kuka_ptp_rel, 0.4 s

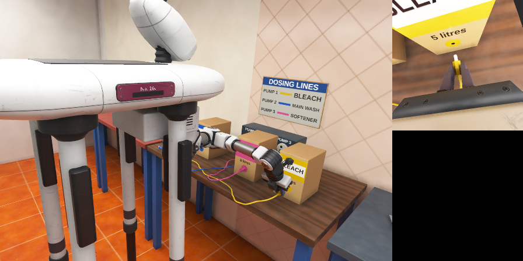R joints -31 81 94 132 133 99 -97, 651 -207 63, 55 0 -83, 0 -100 -1, 16. Torso joints 674. Base. Camera -277 -638 624, 65 70 -30, 74 -67 5

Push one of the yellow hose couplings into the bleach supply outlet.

PTP_REL {A1 0.17, A2 0.21, A3 -0.77, A4 -2.87, A5 -0.81, A6 -1.25, A7 1.84}
GRIP(0.4)
